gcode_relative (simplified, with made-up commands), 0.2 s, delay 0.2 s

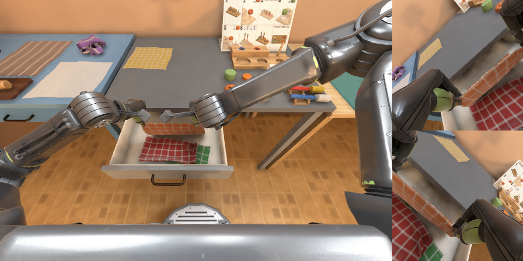R 430 1 881, 6 1 -100, 99 16 6, 0, tips 12 42 124, 17 50 125, 6 45 62, -10 42 56, -22 42 51. L 430 194 884, 7 -1 -100, -99 14 -7, 0, tips 9 -43 125, 17 -50 125, 6 -45 63, -10 -43 56, -22 -41 51. Base. Head 0 54. Camera 95 1 1304, 58 0 -81, 0 -100 0

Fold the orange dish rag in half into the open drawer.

T1 G91 G1 X-8.2 Y0.3 Z-8.7 A0.0 B0.9 C0.0 S0.4
T2 G91 G1 X-8.3 Y-0.2 Z-8.7 A-0.2 B0.8 C0.1 S0.0
